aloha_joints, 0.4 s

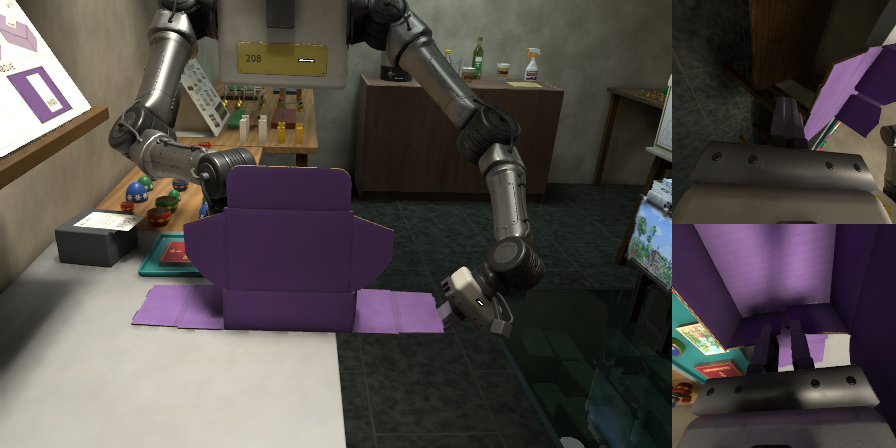R joints 50 6 -56 68 43 -96 -46, 578 -20 895, 0 1 -100, 100 5 0, 18. L joints 44 41 -62 48 117 -67 -15, 557 343 798, 4 -71 -71, 4 -70 71, 0. Torso joints 423. Base. Camera 1422 180 1340, -92 -3 -38, -4 100 4
[0.760, 0.708, -1.079, 0.837, 2.041, -1.170, -0.255, 0.00, 0.876, 0.100, -0.980, 1.189, 0.748, -1.677, -0.795, 0.19, 0.423, 0.000, 0.000, 0.000]

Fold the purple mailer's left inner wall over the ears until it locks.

[0.786, 0.782, -1.126, 1.012, 2.049, -1.122, -0.134, 0.00, 0.865, 0.103, -0.985, 1.185, 0.743, -1.668, -0.795, 0.21, 0.423, 0.000, 0.000, 0.000]
